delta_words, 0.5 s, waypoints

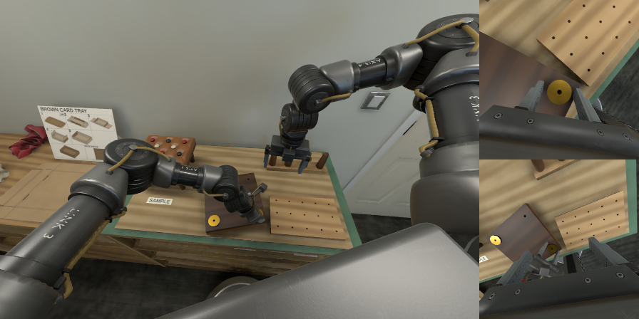R 153 460 370, 0 100 0, 98 0 -22, 110. L 74 659 287, 39 91 18, 42 0 -91, 58. Base. Head -16 49. Camera 745, 0 75 66, 100 0 0

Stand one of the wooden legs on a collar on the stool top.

R right 45 down 22 away 47 tipnear 1 close 40 L left 71 up 56 near 12 tipnear 7 ccw 14 tipleft 1 B500500500
